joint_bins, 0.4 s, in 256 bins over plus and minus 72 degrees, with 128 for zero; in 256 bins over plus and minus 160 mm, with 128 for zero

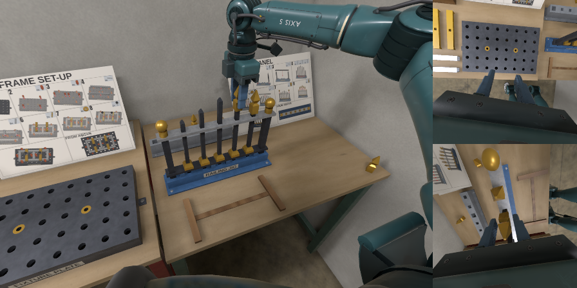R joints 108 39 -105 73 -76 91 122, 557 -265 280, 0 -1 -100, -100 0 0, 34. L joints 138 71 -117 130 -81 82 47, 386 268 332, 34 -6 -94, -17 -99 0, 43. Torso joints 414. Base. Head -21 42. Camera 108 -30 568, 69 -26 -67, -35 -94 0

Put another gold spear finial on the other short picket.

136 124 132 119 132 140 125 80 128 128 128 128 128 128 128 99 128 128 128 128 128 128
